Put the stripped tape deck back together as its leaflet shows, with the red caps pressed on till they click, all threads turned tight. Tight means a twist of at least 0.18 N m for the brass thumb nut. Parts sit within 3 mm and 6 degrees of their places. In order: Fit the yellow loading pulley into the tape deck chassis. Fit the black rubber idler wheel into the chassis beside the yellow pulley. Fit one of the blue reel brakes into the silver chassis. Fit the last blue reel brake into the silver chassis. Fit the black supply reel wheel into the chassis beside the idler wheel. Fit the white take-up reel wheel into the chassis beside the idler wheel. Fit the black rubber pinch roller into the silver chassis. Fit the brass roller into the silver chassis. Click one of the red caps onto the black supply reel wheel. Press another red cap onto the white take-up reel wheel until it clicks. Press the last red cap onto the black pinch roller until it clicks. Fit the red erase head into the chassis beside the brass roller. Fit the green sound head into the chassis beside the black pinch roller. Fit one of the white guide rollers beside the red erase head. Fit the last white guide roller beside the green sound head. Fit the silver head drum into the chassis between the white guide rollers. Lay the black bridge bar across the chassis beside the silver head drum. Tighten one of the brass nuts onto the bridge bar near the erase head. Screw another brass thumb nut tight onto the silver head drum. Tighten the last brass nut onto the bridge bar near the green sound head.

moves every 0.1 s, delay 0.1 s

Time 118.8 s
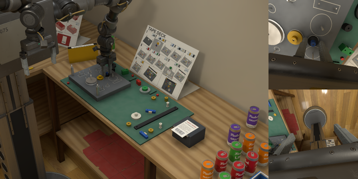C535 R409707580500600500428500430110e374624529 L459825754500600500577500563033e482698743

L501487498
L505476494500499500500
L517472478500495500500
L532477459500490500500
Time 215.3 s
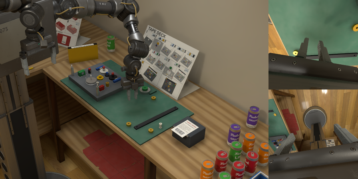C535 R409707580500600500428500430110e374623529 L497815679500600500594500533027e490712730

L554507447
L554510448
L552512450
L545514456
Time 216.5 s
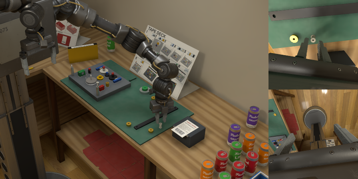C535 R409707580500600500428500430110e374623529 L533826643500600500595500533027e498733687

L500520500
L499525501
L499520501
L499513501
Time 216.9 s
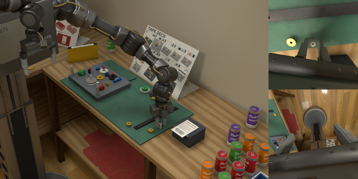C535 R409707580500600500428500430110e374623529 L533831643500600500594500533027e497736685

L500505500
hold
hold
hold
L500500500500500500473
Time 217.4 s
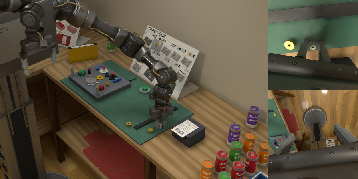C535 R409707580500600500428500430110e374623529 L533835644500600500595500533027e497737684

hold
hold
hold
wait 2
L498494501
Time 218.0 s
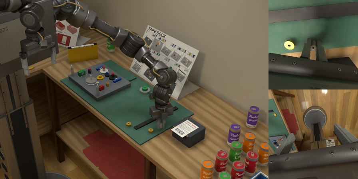C535 R409707580500600500428500430110e374623529 L533835644500600500595500533014e497737684

L496485504
L486477515
L472474529
L458474542
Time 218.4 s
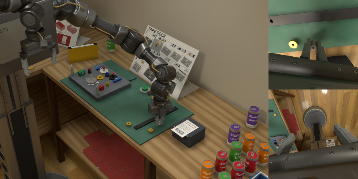C535 R410707579500600500428500430110e374623529 L530829646500600500594500533014e497735689

L452476549
L449479552e489468565
L448481553
L447483552
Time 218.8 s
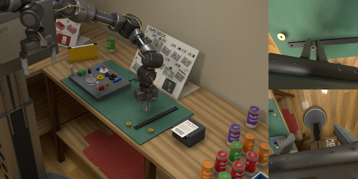C535 R409707580500600500428500430110e374623529 L512820665501600500595499533014e493728713

L447484551
L447485552
L447486553
L447487553
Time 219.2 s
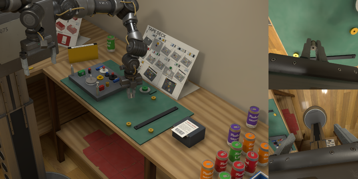C535 R409707580500600500428500430110e374623529 L493814684501600500595499533014e489710732

L447488553
L447489553
L447490553
L447492553
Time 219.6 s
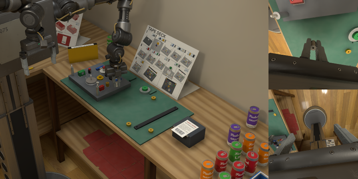C535 R409707580500600500428500430110e374623529 L475811702500600500595500533014e489690738

L448494553
L448496553
L448498553
L448502553
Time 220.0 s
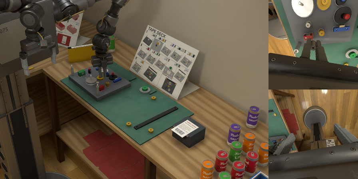C535 R409707580500600500428500430110e374623529 L455808722499600500595501532014e488685739

L449508552
L454515546
L461522538
L473526526
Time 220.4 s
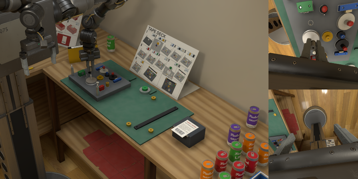C535 R409707580500600500428500430110e374623529 L435812743500600500595500532014e480695746

L486524513
L496517504
L500509500
hold
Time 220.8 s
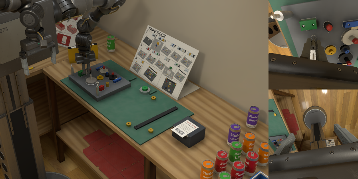C535 R409707580500600500428500430110e374623529 L429820748500600500595500533014e472704750

hold
hold
hold
L500500500
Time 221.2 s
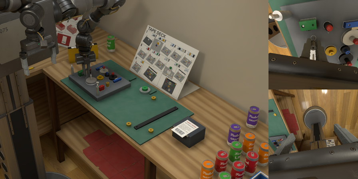C535 R409707580500600500428500430110e374623529 L429820748500600500595500533014e472705750

L500502500
L500504500
L500505500
L500506500
L500507500
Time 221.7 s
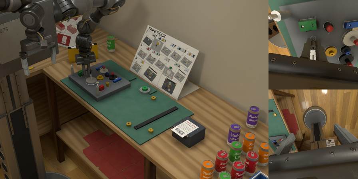C535 R409707580500600500428500430110e374623529 L429821748500600500595500533014e472706750

L500507500
L500506500
L500506500
L500506500
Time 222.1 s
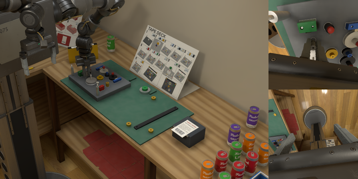C535 R409707580500600500428500430110e374623529 L429824749500600500595500533014e471707750

L500507500
L499506500
L499506500
L500504500
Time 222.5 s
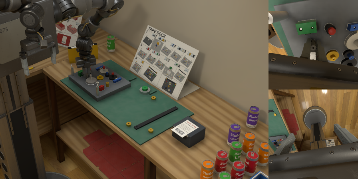C535 R409707580500600500428500430110e374623529 L430826749500600500595500533014e470709750

hold
hold
hold
L499500500500500500513
hold
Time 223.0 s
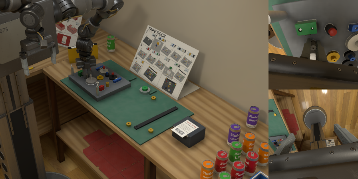C535 R409707580500600500428500430110e374623529 L430828749500600500595500533014e470710750

hold
hold
L500495500
L500483500
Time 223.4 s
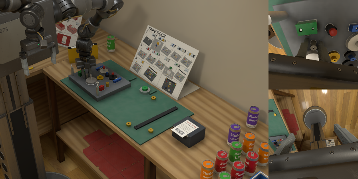C535 R409707580500600500428500430110e374623529 L429828748500600500595500533027e470710750

L504472499
L514468496
L530474491
L550482485
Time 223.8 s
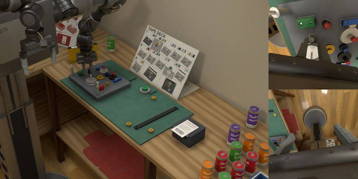C535 R409707580500600500428500430110e374623529 L431819748500600500595500533027e474703749

L566489480
L574494478
L574498478
L574501478
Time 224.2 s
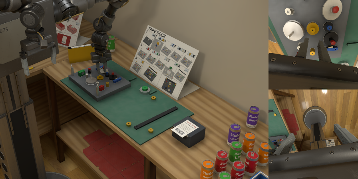C535 R409707580500600500428500430110e374623529 L453814741500600500595500533027e485690742

L574503478
L573505479
L574507479
L572510479
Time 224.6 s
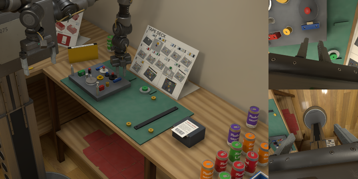C535 R409707580500600500428500430110e374623529 L484815732500600500595500533027e489683738

L568512480
L560515482
L546516486
L529518491
